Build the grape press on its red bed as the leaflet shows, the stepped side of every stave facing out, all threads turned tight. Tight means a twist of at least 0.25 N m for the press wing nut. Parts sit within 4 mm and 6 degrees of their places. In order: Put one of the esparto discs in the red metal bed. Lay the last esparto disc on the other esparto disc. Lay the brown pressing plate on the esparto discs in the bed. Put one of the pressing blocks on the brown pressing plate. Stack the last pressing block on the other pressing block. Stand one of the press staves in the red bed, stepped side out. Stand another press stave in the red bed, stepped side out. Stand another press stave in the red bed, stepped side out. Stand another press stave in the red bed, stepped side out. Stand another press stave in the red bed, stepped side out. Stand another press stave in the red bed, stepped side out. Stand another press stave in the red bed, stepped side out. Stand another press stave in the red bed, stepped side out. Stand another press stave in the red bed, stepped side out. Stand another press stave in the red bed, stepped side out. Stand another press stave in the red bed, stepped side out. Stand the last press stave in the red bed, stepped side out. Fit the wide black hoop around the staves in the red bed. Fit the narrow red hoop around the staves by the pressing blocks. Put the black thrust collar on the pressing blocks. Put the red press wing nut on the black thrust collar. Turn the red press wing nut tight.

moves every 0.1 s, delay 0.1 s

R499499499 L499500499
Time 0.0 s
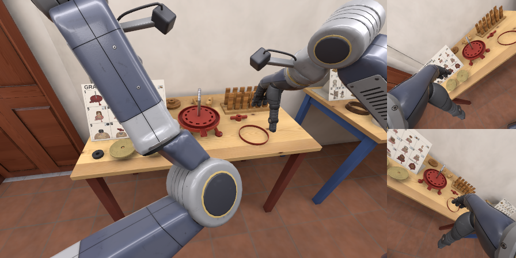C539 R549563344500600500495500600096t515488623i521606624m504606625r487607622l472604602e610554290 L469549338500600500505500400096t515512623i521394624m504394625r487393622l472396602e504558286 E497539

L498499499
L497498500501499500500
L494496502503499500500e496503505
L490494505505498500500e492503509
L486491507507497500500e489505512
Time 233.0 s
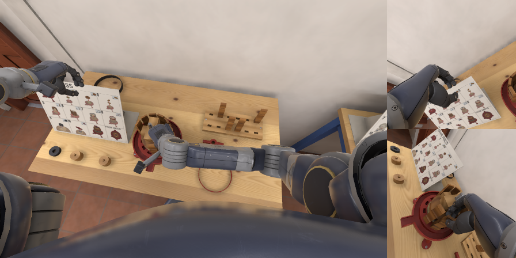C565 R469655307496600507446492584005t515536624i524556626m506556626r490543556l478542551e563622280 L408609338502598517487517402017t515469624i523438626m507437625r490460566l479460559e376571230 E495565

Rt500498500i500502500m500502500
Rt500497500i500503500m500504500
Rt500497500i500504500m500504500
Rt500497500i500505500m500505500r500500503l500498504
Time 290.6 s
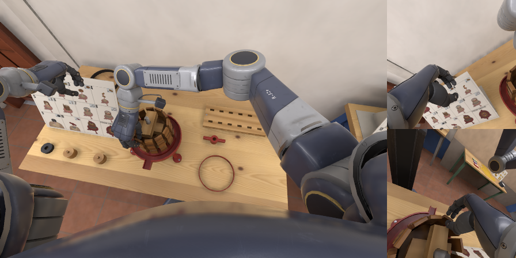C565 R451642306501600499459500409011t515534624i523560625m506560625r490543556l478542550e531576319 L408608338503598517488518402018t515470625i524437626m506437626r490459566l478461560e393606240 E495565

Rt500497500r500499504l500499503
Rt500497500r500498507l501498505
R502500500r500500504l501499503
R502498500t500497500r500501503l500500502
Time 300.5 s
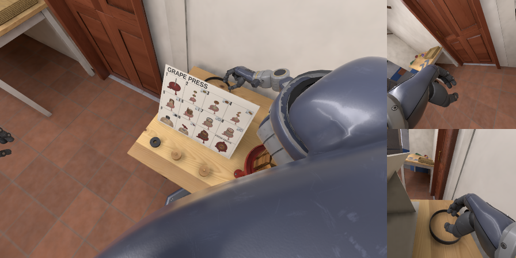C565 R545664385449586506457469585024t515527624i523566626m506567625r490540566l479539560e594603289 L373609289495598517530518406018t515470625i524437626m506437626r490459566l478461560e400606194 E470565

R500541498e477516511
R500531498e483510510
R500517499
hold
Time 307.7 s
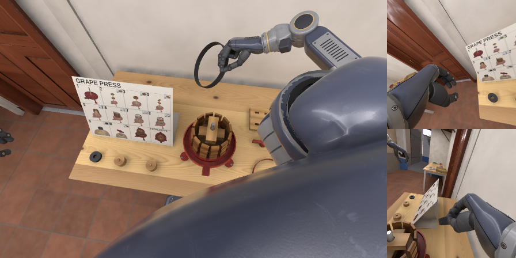C565 R528609357454586478418469549000t514545622i519552624m506555625r490543556l478542551e607576292 L372608290495598517530518406018t515470625i524437626m506437626r490459566l478461560e398606194 E470565

B497493489
B494484476
B488473460
B484465447
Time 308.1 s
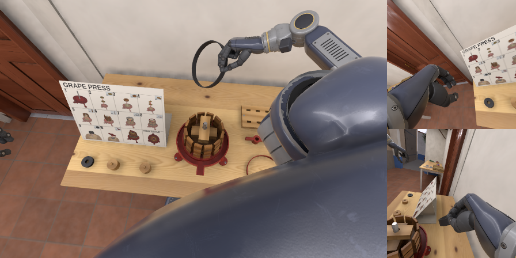C565 R530609357455587478418470549000t512545621i519551624m506555626r490543556l478542551e611575292 L374610290496598517530517406018t515470625i524437626m506437626r490459566l478461560e403606193 E470565

Ri501486493 B480458438
B479455433
B479456434
R495498497501500500500 B481461439
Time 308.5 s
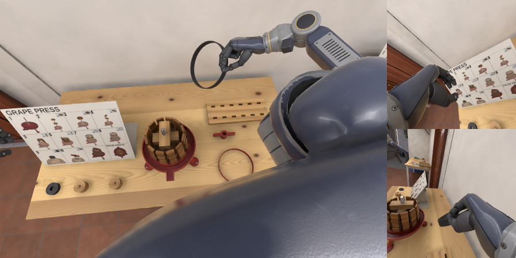C565 R529609357454586478418469549000t512545621i519551624m506556626r490543556l478542551e604575291 L373608289495598517530518406018t515470625i524437626m506437626r490459566l478461560e397606190 E470565

R494498497 B484467449
B489476462
B494486478
hold
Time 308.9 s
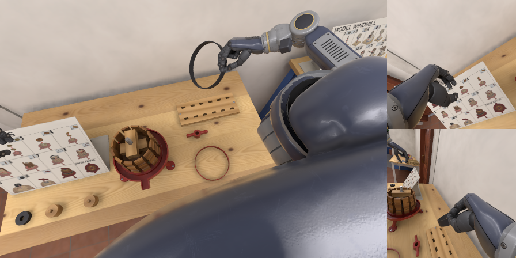C565 R528609357454586478418469549000t512545621i519551624m506556626r490543556l478542551e607575290 L372608289495598517530518406018t515470625i524437626m506437626r490459566l478461560e398606193 E470565

hold
hold
Rm499482489
hold
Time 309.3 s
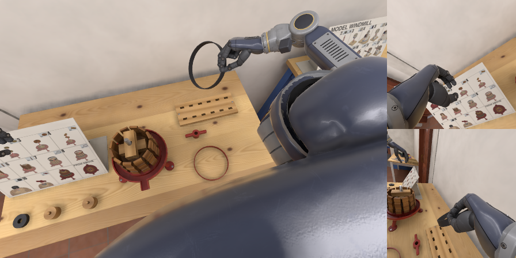C565 R529609357455586478418469549000t511545621i519550624m506556626r490543556l478542551e611575290 L373609289495598517530517406018t515470625i524437626m506437626r490459566l478461560e401606194 E470565

hold
Rm501482489
hold
hold
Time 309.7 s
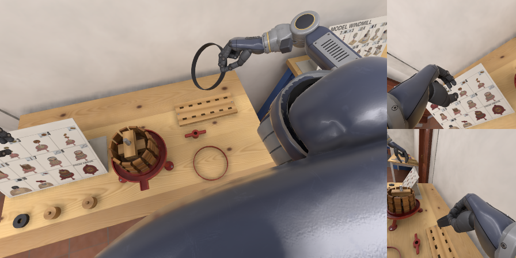C565 R529609357454586478418469549000t511545621i518551624m505556626r490543556l478542551e609576290 L373608289495598517530518406018t515470625i524437626m506437626r490459566l478461560e400606194 E470565

hold
R500516498i501487494
R500533498
R500543499t509526486m499481489e493520499
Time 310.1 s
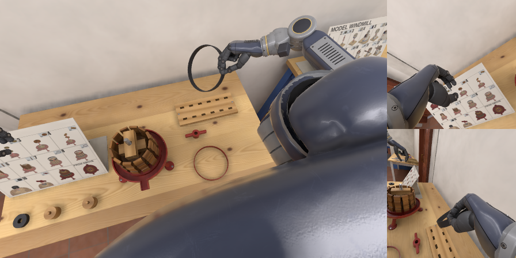C565 R529614357454586478418469549000t510546621i518550623m506556626r490543556l478542551e610577290 L373609289495598517530518406018t515470625i524437626m506437626r490459566l478461560e401606194 E470565

R500546500
R500547499i502487494m499480488
R499547498501500499500e488522500
R499548498e488520502
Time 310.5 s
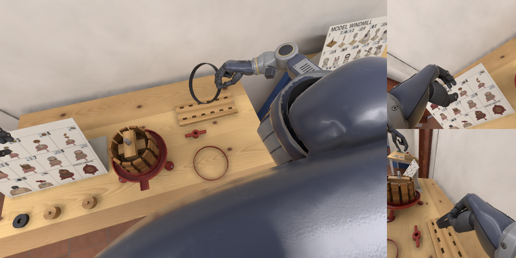C565 R529635357454586478418469549000t510545621i518550624m505556626r490543556l478542551e605588289 L373608289495598517530518406018t515470625i524437626m506437626r490459566l478461560e400606194 E470565

R500548499e486522503
R501547499e484522503
R500546499e482521504
R500546499e481521505
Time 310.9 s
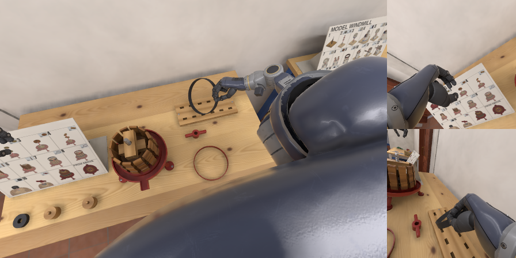C565 R528657357455587478418470548000t510545621i518549623m506556626r490543556l478542551e599597290 L373609289495598517530518406018t515470625i524437626m506437626r490459566l478461560e400606194 E470565

R501545499e481519507
R501537499e484515507
R500528499t509527485
R500515498t509525487i502488494m499482489
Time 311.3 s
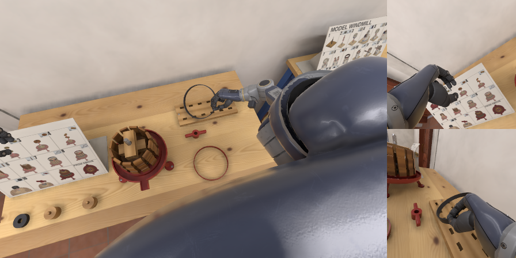C565 R529675357454586478418469549000t509545621i518549623m506555626r490543556l478542551e591605292 L373609289495598517530518406018t515470625i524437626m506437626r490459566l478461560e400606194 E470565

R500505499t510527486
Rt508520491i501492496m499484491
Rt506518492i499493497
Rm499483490
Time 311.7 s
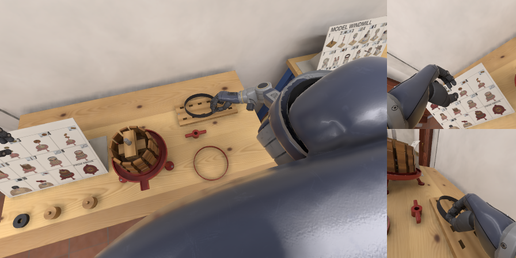C565 R528678357455586478418469548000t512547621i522548623m506556627r490543556l478542551e589607293 L373609289495598517530518406018t515470625i524437626m506437626r490459566l478461560e400606194 E470565

Rt505519491i499491496m499482490
Ri498491496m498482489
Rt504520490m496481489
Rt504521489i497490495m497480488
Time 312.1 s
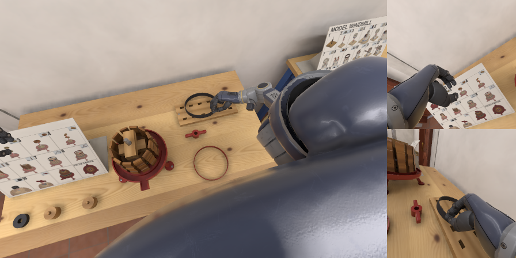C565 R528678357455587478418469548000t513547621i522548623m507556627r490543556l478542551e589607293 L373609289495598517530518406018t515470625i524437626m506437626r490459566l478461560e400606194 E470565

hold
R500504499t505522489m498479488
R500512499t504522488
R500518499t504522488m498479487
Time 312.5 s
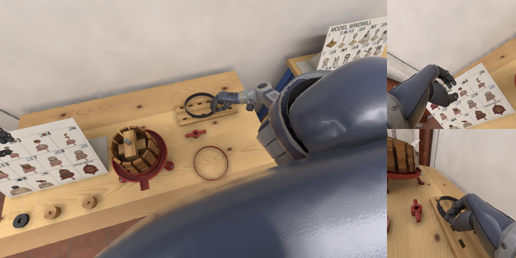C565 R528679357455587478418469548000t513548621i524545622m506556627r490543556l478542551e589607293 L373609289495598517530518406018t515470625i524437626m506437626r490459566l478461560e400606194 E470565

R501520499t504524487i496492496m498477486
R501517499
R500513499
R500508499
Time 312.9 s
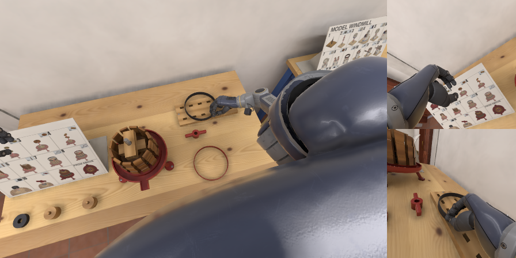C565 R529687357455586478418469548000t513547621i522545622m507556627r490543556l478542551e584610295 L373609289495598517530518406018t515470625i524437626m506437626r490459566l478461560e400606194 E470565

hold
hold
hold
R500505499
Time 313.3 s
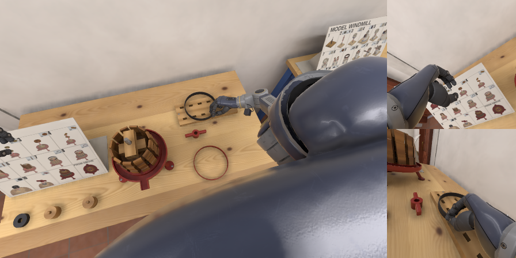C565 R529688358454586479418468548000t513548621i522545623m507556627r490543556l478542551e583611297 L373609290495598517530518406018t515470625i524437626m506437626r490459566l478461560e400606195 E470565

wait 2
Rt501512495i498495498m498487494
Rt501500500i500499500m500499500
Rt500499500i500501500m500501500
Rt501497500i501503500m501502500
Rt501497500i501505500m500503499
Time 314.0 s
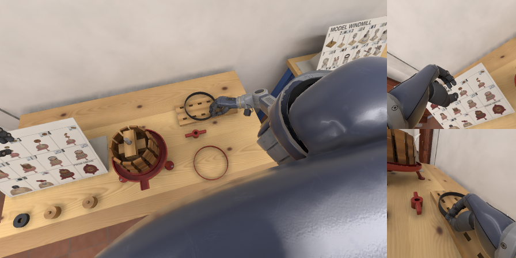C565 R528688357455587479418469548000t511546622i522546623m507558628r490543556l478542551e583611297 L373609290495598517530518406018t515470625i524437626m506437626r490459566l478461560e400606195 E470565

Rt502490502i502512502m500507499r500499502l500499501
Rt503486503i501513502m500508498r500500504l501497503
Rt503487502i501514502m500505498r500499505l500499504
Rt502491501i501513501m499501498r500499503l500499503
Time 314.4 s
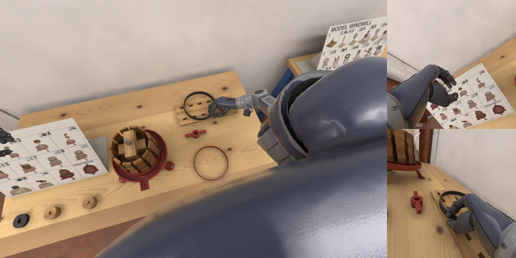C565 R528689357455587478418469548008t513538623i524555624m507566626r490543558l478541552e583611296 L373609289495598517530518406018t515470625i524437626m506437626r490459566l478461560e400606194 E470565

Rt501495501i500512502r500497504l501499505
Ri500511502m499496499r500498504
Ri500510502m500493498l501500504
R501493499m500491498r500500502
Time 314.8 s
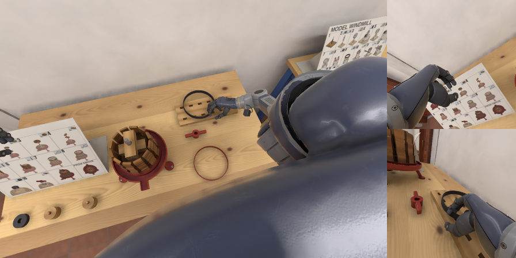C565 R528689357455587478418469548024t515529624i523563624m506572626r490540563l479539558e583611296 L373609289495598517530518406018t515470625i524437626m506437626r490459566l478461560e400606194 E470565

R501482500i500509502m500490498r500500502e512492497
R500475500i501509502m500488497
R500475498i501510502m500487496
R501481498499500500500m500487496
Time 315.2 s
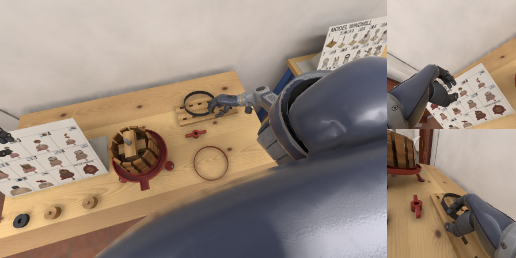C565 R528683357455587479418469548025t515528624i523565625m506572627r490540566l479539560e587608294 L373609289495598517530518406018t515470625i524437626m506437626r490459566l478461560e401606194 E470565

R501491499i501509502m500487496
R500498499m501488496
Rm501489496
Ri501506501
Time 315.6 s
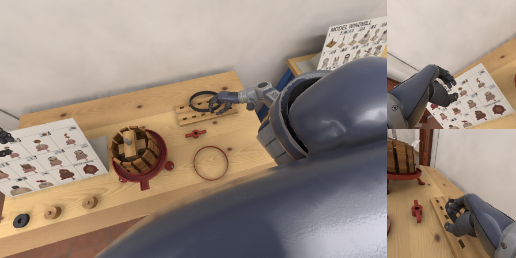C565 R528678357455587478418470548023t515528624i524567626m506566626r490540566l479539560e589607293 L373609289495598517530518406018t515470625i524437626m506437626r490459566l478461560e400606194 E470565

Ri500505501
hold
Ri500504501m499494497
Ri500503500m499495497
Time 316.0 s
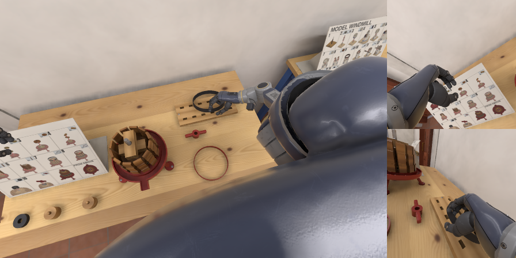C565 R528678357455587478418470548022t515528625i524569626m507562625r490540566l479539560e589607293 L373609289495598517530518406018t515470625i524437626m506437626r490459566l478461560e400606194 E470565

Ri500502500m500496498
Ri499501500m500498499 Lt500502500i500496501m500501499
Ri499500500m500499499 Lt500513502i499484503m499511490
Rm500500499 Lt500528502i498470502m499519473
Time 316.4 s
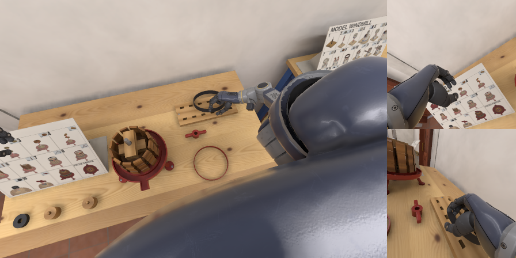C565 R528678357455587478418470548021t515528625i524568626m506561624r490540566l479539560e589607293 L373609289495598517530518406020t515471625i524434626m506438624r490459566l478461560e401606194 E470565

Ri500499500 Lt500536499i494466498m500517460
Rm500501501 Lt501529496i495475495m501507464
Li494488496m501501481
Ri499498499m501502501 Lm501501494
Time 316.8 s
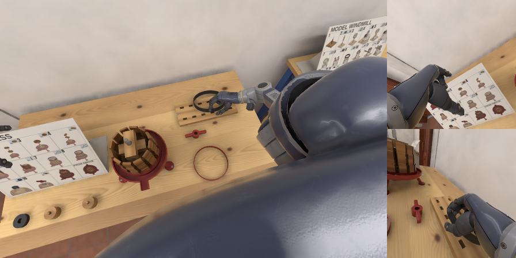C565 R528678357455587478418470548022t515528625i524568626m506562624r490540566l479539560e589607293 L373609289495598517530518406066t515509624i518398625m506457580r490459566l478461560e400606194 E470565

Lm500499496
Rm500503501
Rt500498500i500503501m499500500 Lm500499498
Rt500488502i500514503m499491492
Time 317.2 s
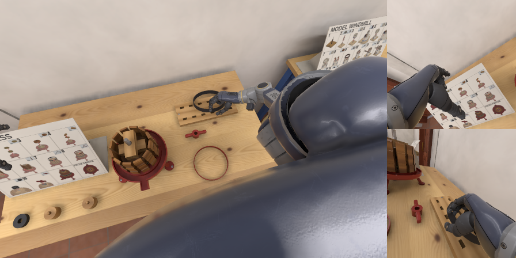C565 R528678357455587478418470548022t515528625i523566625m506565625r490540566l479539560e589607293 L373609289495598517530518406071t515512623i515397624m506456574r490459566l478461560e400606194 E470565

Rt500474502i497528502m499481474
Rt500466499i495532498m500480462
Rt500472496i494524495m501492464
Ri494512496m501498480
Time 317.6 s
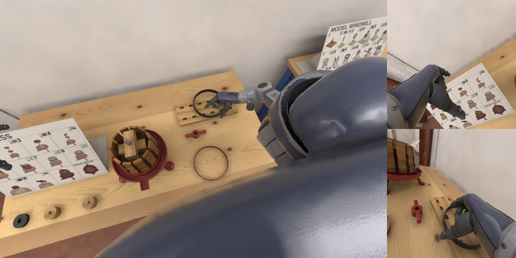C565 R528678357455587478418470548058t515498626i520598626m505543591r490540566l479539560e589607293 L373609289495598517530518406071t516513623i515397624m506456575r490459566l478461560e400606194 E470565

Rm501499492
Rm500500495
hold
hold
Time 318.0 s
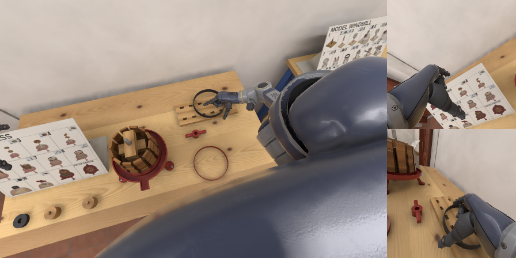C565 R528678357455587478418470548072t515488623i515606624m506543575r490540566l479539560e589607293 L373609289495598517530518406071t516513623i515397624m506456575r490459566l478461560e400606194 E470565

R498497514497506495500 L516502507500499498500
R495496530493513490500 L531506516500498497500
R493495542490518487500e502480532 L541508522500497496500
R493497546489521486500e499475540 L545509525500496495500
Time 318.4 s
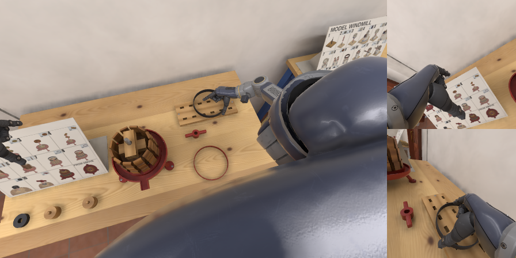C565 R527677366461589476423482561072t515488623i515606624m506544574r490540566l479539560e590605297 L381611294498599517532517407071t516513623i515397624m506456575r490459566l478461560e401607197 E470565

R494504537492517488500 L546510525500496495500
R496512523496511492500 L546511524501496495500
R499510509 L546513523501496495500e506509524
R500503501 L545513523500497495500
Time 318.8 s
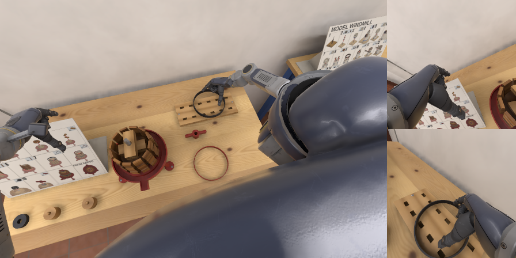C565 R526680379469591474436501577072t515488623i515606624m506544574r490540566l479539560e587597311 L402615305504598517539514409071t516513623i515396624m506456575r490459566l478461560e403612206 E470565

L545514522500497495500
L544517523501496495500
L543518524501496496500e511508526
L543519523501497496500e509505526
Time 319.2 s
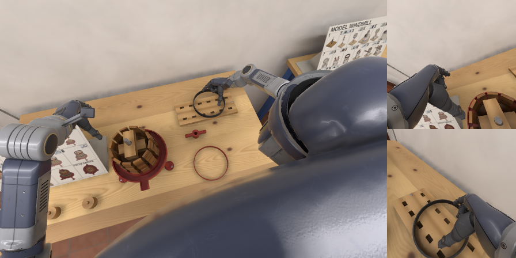C565 R525680380469592474436500577072t515488623i515606624m506544574r490540566l479539560e586598312 L422622316511598518545511412071t516513623i515396624m506456575r490459566l478461560e407617218 E470565

L543520522501497495500e512506525
L542522522501496495500e514505525
L541523521501496495500e514504524
L541525521501497495500e514503522
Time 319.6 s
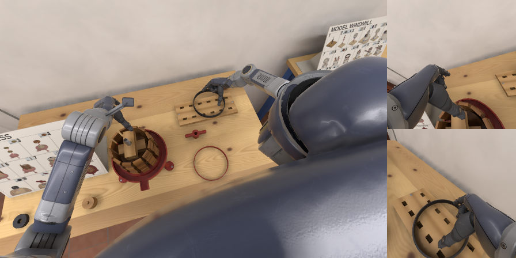C565 R525680380469592474436500577072t515488623i515606624m506544574r490540566l479539560e586598311 L442632326516597519551508414071t516513623i515396624m506456575r490459566l478461560e412619229 E470565

L540527521501497496500e514502522
L538528520501497496500e514501522
L537531519501497496500e513500521
L535532519502497496500e514499521
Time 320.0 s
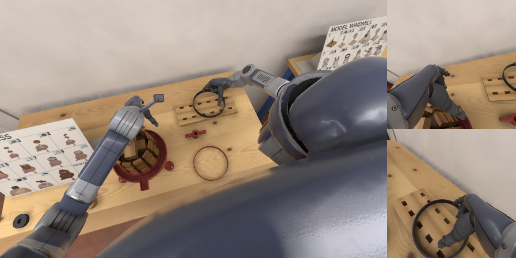C565 R525680380469592474436500577072t515488623i515606624m506544574r490540566l479539560e586598311 L460644336522595520555505417071t516513623i515396624m506456575r490459566l478461560e418620239 E470565

L535532519502497496500e515497522
L535533519502497496500e516496525
L535533519502497496500e519494526
L534533519501497495500e522493527
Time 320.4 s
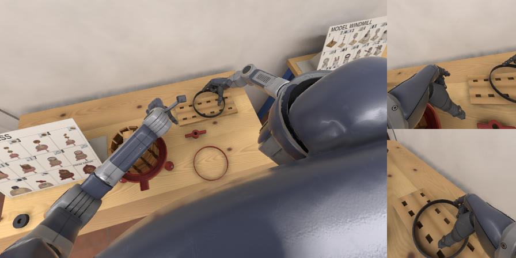C565 R525680380469592474436500577072t515488623i515606624m506544574r490540566l479539560e586598311 L476660345526594523559503419071t516513623i515396624m506456575r490459566l478461560e425618250 E470565

L535533518501497495500e526491528
L533532518502497496500e529490527
L523530513e526492520
L512528506501498498500e519495512
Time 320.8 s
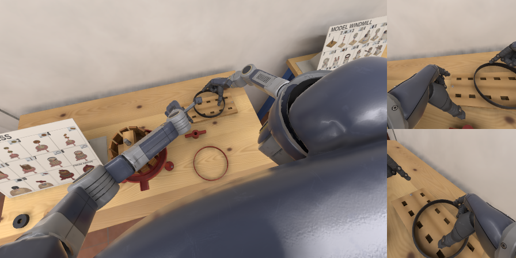C565 R525680380469592474436500577072t515488623i515606624m506544574r490540566l479539560e585598311 L491675352531592525562501422071t516513623i515396624m506456575r490459566l478461560e437615261 E470565

L503516502
L499504500
L498499499500500500500
L499499499
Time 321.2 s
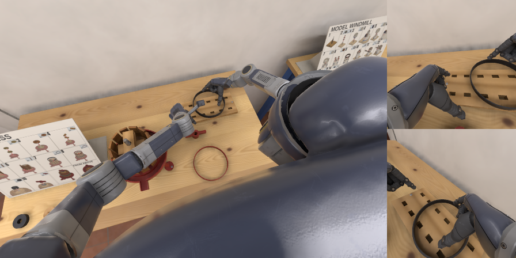C565 R525680380469592474436500577072t515488623i515606624m506544574r490540566l479539560e586598311 L493681354532591526563500423071t516513623i515396624m506456575r490459566l478461560e442614264 E470565

hold
hold
hold
hold
hold
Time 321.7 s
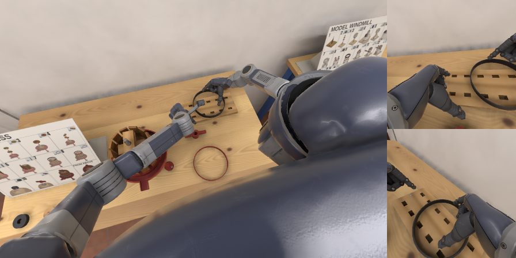C565 R525680380469592474436500577072t515488623i515606624m506544574r490540566l479539560e585598311 L493681354531591526563500423071t516513623i515396624m506456575r490459566l478461560e442614264 E470565

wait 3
R499486498 L490487493500501501500
R499473498 L480474487500502502500
R500463498e517477503 L472467483500502503500
R499457498 L468463481499503503500
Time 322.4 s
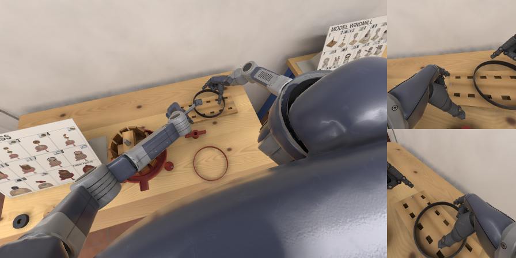C565 R525675379469592474436500577072t515488623i515606624m506544574r490540566l479539560e588595310 L489675351530592525562501422071t516513623i515396624m506456575r490459566l478461560e436616260 E470565

R500454498499500500500 L466462481499503503500
R500457498 L466462481499503504500e479504478
R500465499 L467463480499503504500e481502479
R500474499 L466463480499503504500e483502479
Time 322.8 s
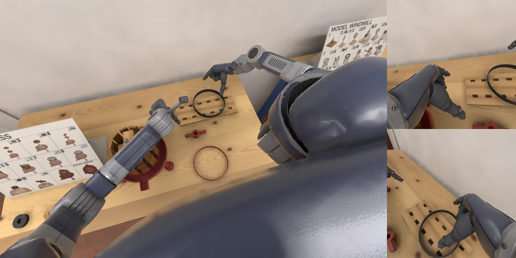C565 R525656379470592474436501577072t515488623i515606624m506544574r490540566l479539560e596583312 L475659344527593523559504419071t516513623i515396624m506456575r490459566l478461560e426619249 E470565

R499485499 L465464479499503504500e485501481
L465464479499503504500e485500483
L464465479499503504500e485498484
L464465478499503504500e485496486
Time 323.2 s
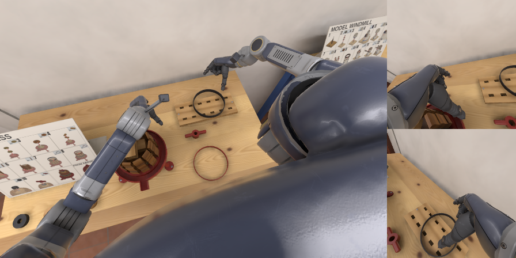C565 R525649380469591474436501577072t515488623i515606624m506544574r490540566l479539560e598578312 L459643336522595522555506417071t516513623i515396624m506456575r490459566l478461560e419620240 E470565

L464465478499503504500e484495488
R500499498 L463466478499503504500e483493489
L463467478499503504500e481491490
L462467478499503504500
